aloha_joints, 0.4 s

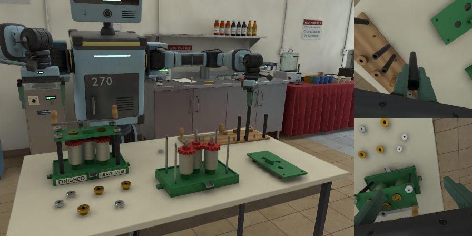R joints 117 55 -97 102 102 -96 48, 442 -303 327, 0 0 -100, -1 -100 0, 110. L joints 96 87 -85 86 -91 92 -142, 365 615 240, 1 0 -100, 61 -79 0, 16. Torso joints 513. Base. Camera 1473 -272 540, -88 39 -27, 40 91 1
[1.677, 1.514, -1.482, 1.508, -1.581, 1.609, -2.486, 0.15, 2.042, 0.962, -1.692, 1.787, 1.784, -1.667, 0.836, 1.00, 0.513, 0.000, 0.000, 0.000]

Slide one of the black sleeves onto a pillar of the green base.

[1.826, 1.359, -1.550, 1.582, -1.546, 1.686, -2.378, 0.00, 2.044, 0.964, -1.691, 1.789, 1.784, -1.668, 0.837, 1.00, 0.512, 0.000, 0.000, 0.000]
